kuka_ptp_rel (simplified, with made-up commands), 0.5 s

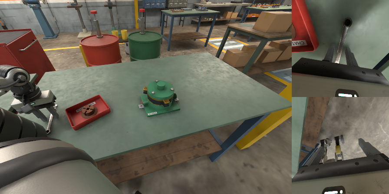R joints 118 58 -95 122 -67 98 -115, 342 -215 1067, 0 0 -100, 0 -100 0, 110. L joints 105 133 -108 113 -102 87 -143, 133 563 864, 0 1 -100, -82 57 0, 34. Torso joints 392. Base. Head 34 43. Camera 109 46 1270, 61 41 -68, 56 -83 0

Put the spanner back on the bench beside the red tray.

R: PTP_REL {A1 -0.07, A2 0.05, A3 -0.05, A4 0.08, A5 -0.09, A6 -0.08, A7 0.00}
L: PTP_REL {A1 0.09, A2 0.30, A3 3.40, A4 0.89, A5 1.24, A6 3.29, A7 -0.05}
L: GRIP(33.7)
